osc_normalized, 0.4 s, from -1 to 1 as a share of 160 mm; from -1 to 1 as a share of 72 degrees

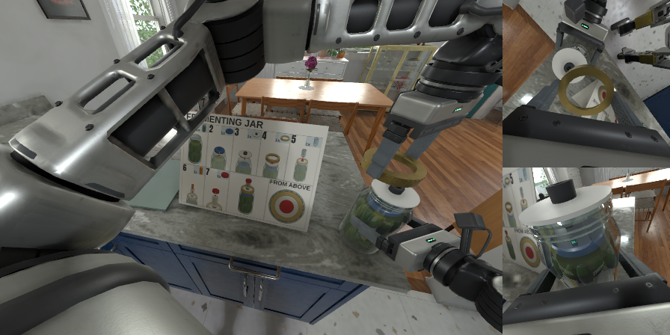R 475 -96 100, 66 67 -35, 72 -70 0, 103. L 451 -55 271, 0 1 -100, -82 57 1, 92. Base. Head 31 40. Camera 113 44 460, 65 40 -64, 52 -86 0

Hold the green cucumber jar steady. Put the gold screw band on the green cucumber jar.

[0.000, 0.000, 0.000, 0.000, 0.000, 0.000, -0.69, 0.132, -0.207, -0.200, -0.001, -0.001, 0.097, -0.48, 0.000, 0.000, 0.000, 0.000, 0.000]
